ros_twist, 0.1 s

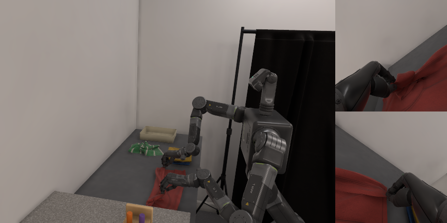R 515 -160 38, 36 -7 -93, 91 -19 37, 0, tips 12 42 124, 21 48 125, 5 51 127, -13 47 121, -28 49 109. L 465 147 70, 57 0 -82, -82 0 -57, 0, tips 16 -37 125, 23 -51 126, 7 -49 126, -13 -47 122, -28 -49 109. Base. Camera 307 1186 760, 15 -96 -26, -98 -17 6

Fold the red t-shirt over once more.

right_twist: {linear: {x: -0.009, y: 0.001, z: -0.009}, angular: {x: 0.00, y: 0.00, z: 0.00}}
right_gripper: {position: 0.000}
right_thumb: {thumb_x: 0.000, thumb_y: 0.000, thumb_z: 0.000}
right_index: {index_x: 0.000, index_y: 0.000, index_z: 0.000}
right_middle: {middle_x: 0.000, middle_y: 0.000, middle_z: 0.000}
right_ring: {ring_x: 0.000, ring_y: 0.000, ring_z: 0.000}
right_little: {little_x: 0.000, little_y: 0.000, little_z: 0.000}
left_twist: {linear: {x: -0.034, y: 0.001, z: -0.035}, angular: {x: 0.00, y: 0.00, z: 0.00}}
left_gripper: {position: 0.000}
left_thumb: {thumb_x: 0.000, thumb_y: 0.000, thumb_z: 0.000}
left_index: {index_x: 0.000, index_y: 0.000, index_z: 0.000}
left_middle: {middle_x: 0.000, middle_y: 0.000, middle_z: 0.000}
left_ring: {ring_x: 0.000, ring_y: 0.000, ring_z: 0.000}
left_little: {little_x: 0.000, little_y: 0.000, little_z: 0.000}
cmd_vel: {linear: {x: 0.000, y: 0.000}, angular: {z: 0.00}}
